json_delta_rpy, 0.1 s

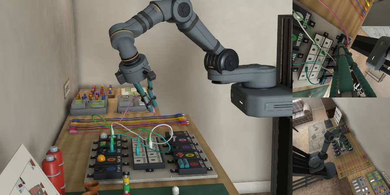R 499 123 152, -32 -33 -89, -19 -89 40, 15. Camera 596 1640 515, -5 -98 -21, -100 6 -3

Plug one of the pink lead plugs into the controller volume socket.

{"arm": {"position": {"x": 4.7, "y": 5.5, "z": -12.6}, "rotation": {"roll": -1.0, "pitch": -2.6, "yaw": -2.6}, "grip": 0.00}}
